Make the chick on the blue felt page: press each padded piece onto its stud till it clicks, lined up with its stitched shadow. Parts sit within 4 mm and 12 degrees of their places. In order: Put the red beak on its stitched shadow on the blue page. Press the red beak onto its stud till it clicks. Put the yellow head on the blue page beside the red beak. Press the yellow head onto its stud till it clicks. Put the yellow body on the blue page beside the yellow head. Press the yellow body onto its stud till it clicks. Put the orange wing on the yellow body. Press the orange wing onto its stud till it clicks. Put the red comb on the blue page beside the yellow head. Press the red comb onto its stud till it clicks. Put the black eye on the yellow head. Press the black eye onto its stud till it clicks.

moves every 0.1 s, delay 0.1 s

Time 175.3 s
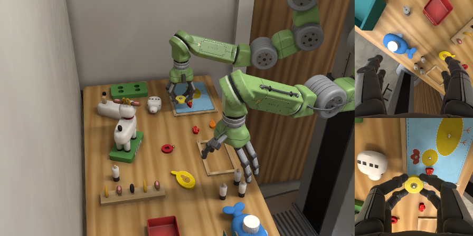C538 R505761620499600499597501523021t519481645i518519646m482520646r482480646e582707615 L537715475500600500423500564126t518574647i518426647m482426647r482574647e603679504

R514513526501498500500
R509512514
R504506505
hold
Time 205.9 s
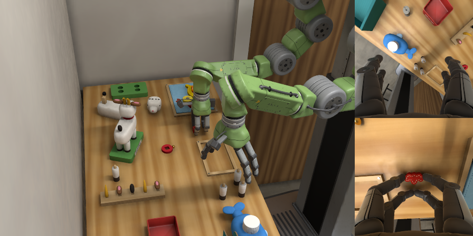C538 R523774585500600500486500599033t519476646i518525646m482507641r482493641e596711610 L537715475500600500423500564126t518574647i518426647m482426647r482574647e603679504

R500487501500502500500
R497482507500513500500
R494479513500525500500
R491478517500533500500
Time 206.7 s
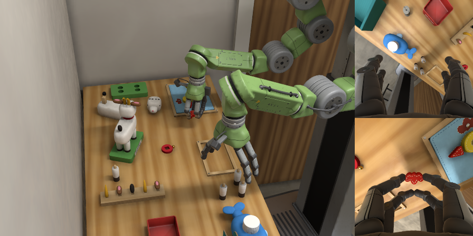C538 R518762594500600500545500590033t519476646i518526646m482507641r482493641e593709610 L537715475500600500423500564126t518574647i518426647m482426647r482574647e603679504

R490496521500540500500
R490499520500540500500
R489500520501541500500
R490501520501541500500
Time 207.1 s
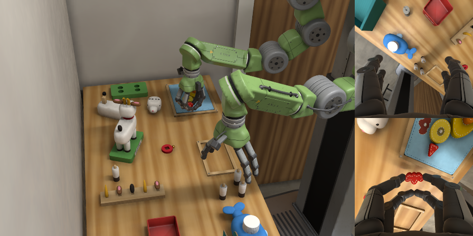C538 R513760602500600499587501550033t519476646i518525646m482507641r482493641e589710611 L537715475500600500423500564126t518574647i518426647m482426647r482574647e603679504

R490501520500540500500
R490501521500540500500
R490501521500541500500
R490501521500541500500
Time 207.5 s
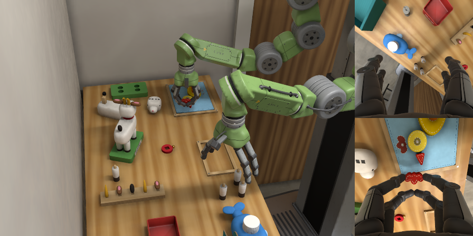C538 R509761611500600500600500493033t519476646i518525646m482507641r482493641e585712613 L537715475500600500423500564126t518574647i518426647m482426647r482574647e603679504

R490501520500541500500
R490501520501540500500
R490502520501540500500
R490503520500540501500
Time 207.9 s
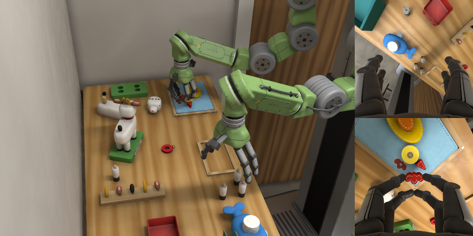C538 R504761619500600500579500438033t519476646i518525646m482507641r482493641e580713615 L537715475500600500423500564126t518574647i518426647m482426647r482574647e603679504

R490504520500539501500
R492505517500535500500
R493506514500528500500
R496508509501518500500
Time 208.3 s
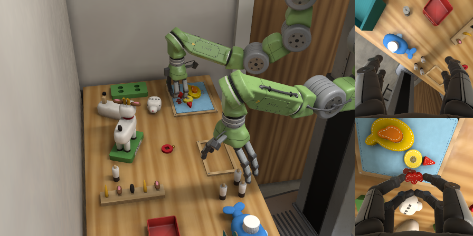C538 R500763627500600499535499406033t519476646i518525646m482507641r482493641e575714617 L537715475500600500423500564126t518574647i518426647m482426647r482574647e603679504

R499509504501509500500
R501506501
R501502500500501501500
hold
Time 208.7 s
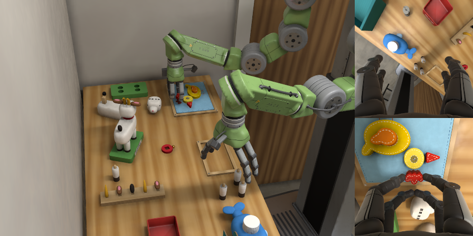C538 R498767630501600500518500402033t519476646i518525646m482507641r482493641e574715618 L537715475501600500423500564126t518574647i518426647m482426647r482574647e603679505

R501499500
hold
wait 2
R501504500500499500500
R501508500
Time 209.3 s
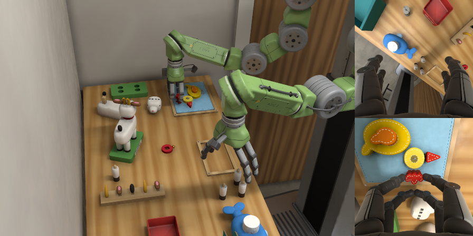C538 R498767630500600500517500402033t519476646i518525646m482507641r482493641e574715618 L537715475501600500423500564126t518574647i518426647m482426647r482574647e603679504

R501508501
R501506501t500510497i500484496m500499500
R501504500t500503499i500494499r500501500
R501503500t500499500i500501500m500501500r500499500
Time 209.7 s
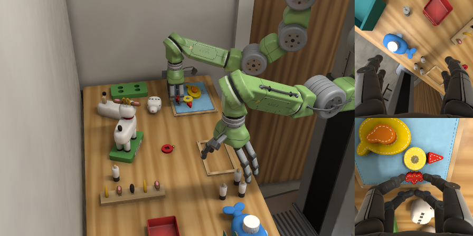C538 R498770630500600500518500402033t519476646i518526646m482507641r482493641e574716618 L537715475501600500423500564126t518574647i518426647m482426647r482574647e603679504

Rt500499500i500501500m500501500r500498500
Rt500499500i500502500m500502500r500498500
Rt500498500i500502500m500503500r500497500
Rt500494500i500506500m500509502r500491502
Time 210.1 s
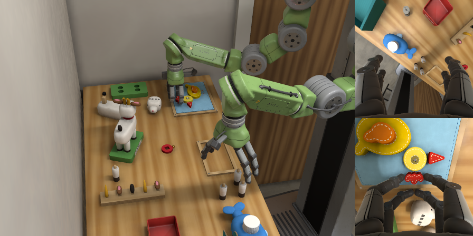C538 R498771630500600500518500402038t519474646i518528646m482509641r482491641e574716618 L537715475500600500423500564126t518574647i518426647m482426647r482574647e603679504

Rt500494500m500516504r500484504
Rt500497500i500503500m500516504r500483504
R501498500i500499500m500513503r500487503
R501492500t500501500i500498500
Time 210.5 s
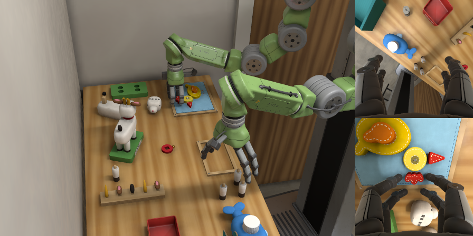C538 R498771630500600500518500402048t519469646i518533646m482524645r482476645e574716618 L537715475501600500423500564126t518574647i518426647m482426647r482574647e603679504

R501485499t500502500m500499501r500501501
R501487499t500505500i500495500m500496500r500504500
R501493499m500496500
Rt500505500i500495500m500496500r500505500
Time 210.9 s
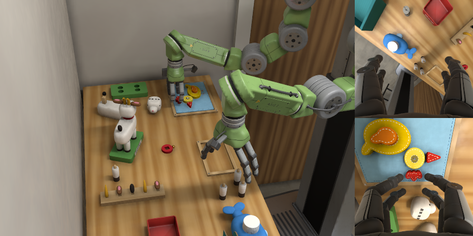C538 R498767630500600500518500402041t519472646i518529646m482525646r482474646e574715618 L537715475501600500423500564126t518574647i518426647m482426647r482574647e603679504

Rt500505500i500495500m500496500
Rt500505500i500495500m500496500r500504500
Rt500505500i500495500m500496500r500504500
Rt500505500i500495500m500496500r500504500
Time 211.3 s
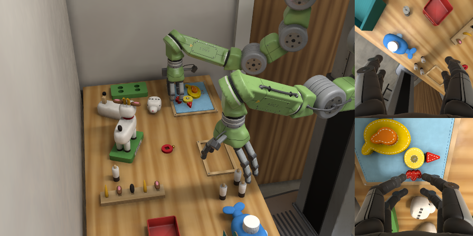C538 R498767630500600500518500402029t519478646i518523646m482521646r482479646e574715618 L537715475501600500423500564126t518574647i518426647m482426647r482574647e603679504

Rt500504500i500495500m500496500r500504500
Rt500504500i500495500m500496500r500504500
Rt500504500i500495500m500496500r500504500
R501500500t500504500i500495500m500496500r500504500
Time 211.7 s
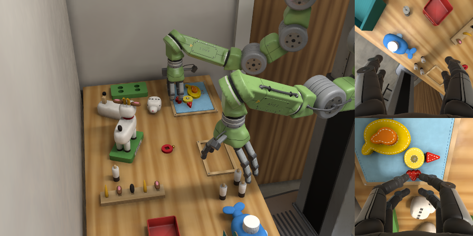C538 R498767630500600500518500402018t519484646i518517646m482516646r482484646e574715618 L537715475501600500423500564126t518574647i518426647m482426647r482574647e603679504

R501502500t500504500i500495500m500496500r500504500
R501505500t500504500i500495500m500496500r500504500
R501507500t500504500i500495500m500496500r500504500
R501508500t500504500i500495500m500496500r500504500
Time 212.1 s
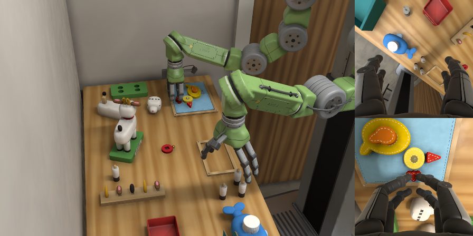C538 R498768630500600500518500402007t519489646i518512646m482512646r482488646e574716618 L537715475500600500423500564126t518574647i518426647m482426647r482574647e603679504

R503512500t500504500i500496500m500496500r500504500
R503515500t500503501i500497501m500496500r500505500
R504516500t500503501i500497501m500495500r500505500
R504517499
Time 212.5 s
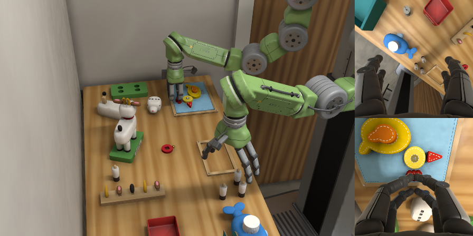C538 R498769630499600501518501402000t519494646i518507645m482508647r482493647e573716618 L538715474500600500423500564126t518574647i518426647m482426647r482574647e603679504

Rt500502499i500495498m500493497r500507497
Rt500504498i500494497m500491495r500509495
Rm500492496
R504515499r500508496
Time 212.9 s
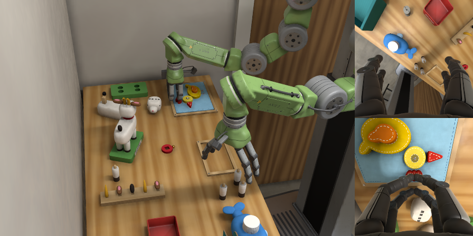C538 R498769630500600501518501402000t519495645i518506644m482506646r482494646e573716618 L538715474500600500423500564126t518574647i518426647m482426647r482574647e603679504

R504509499t500499501i500498500m500497498r500503498
R503501499t500491502i500507502m500507500r500493500
R503493499t500485502i500514502m500514500r500486500
R503485502t500484502i500515502m500514501r500486501
R507478515499501501500
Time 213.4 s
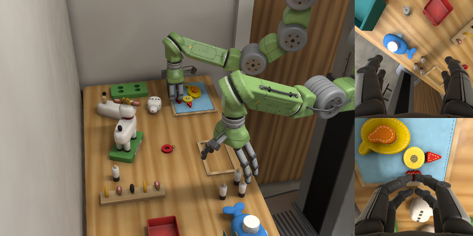C538 R498768630501600501518500402009t519487646i518512646m482512646r482489646e573716618 L537715475501600500423500564126t518574647i518426647m482426647r482574647e603679504

R513476531500503500500t500497500
R518478543500505500500r500498500
R519480547500506500500
R517483543500505500500
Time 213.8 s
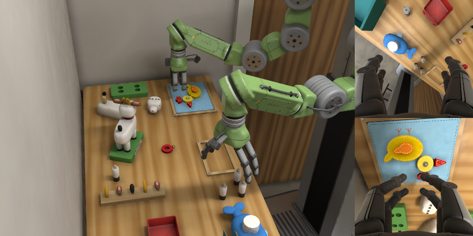C538 R502759641500600500515500401028t519478647i518522647m482521647r482479647e575713621 L537715475500600500423500564126t518574647i518426647m482426647r482574647e603679504

R514485536500504500500
R510489524500503499500
R505491512
R502494505501501500500
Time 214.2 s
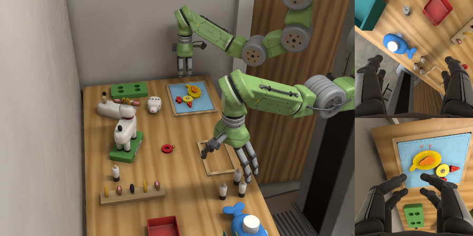C538 R508753656500600499508499400028t519478647i518522647m482521647r482479647e576710626 L537715475501600500423500564126t518574647i518426647m482426647r482574647e603679504

hold
hold
hold
B502500501
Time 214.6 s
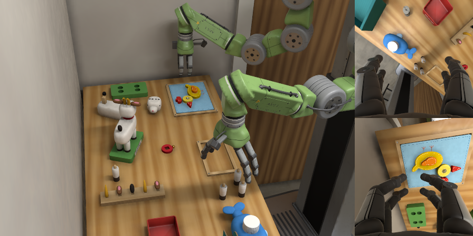C538 R508752657500600500507500400028t519478647i518522647m482521647r482479647e576710626 L537715475501600500423500564126t518574647i518426647m482426647r482574647e603679504

B508500503
B518499505
B528499508
B537498512
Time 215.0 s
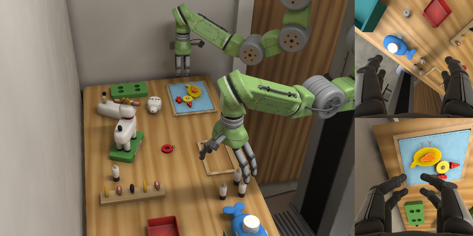C538 R504751655499600500508500400028t519478647i518522647m482521647r482479647e572710625 L535714473500600500422500563126t518574647i518426647m482426647r482574647e600679503

R497502498 B544498514
B550498516
B554498517
B555498518
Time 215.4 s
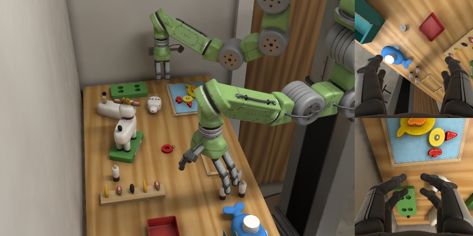C538 R481752643500600500513500401028t519478647i518522647m482521647r482479647e554710617 L519715463501600500420500560126t518574647i518426647m482426647r482574647e586679497

B554498517
B551498516
B547498515
B540498513
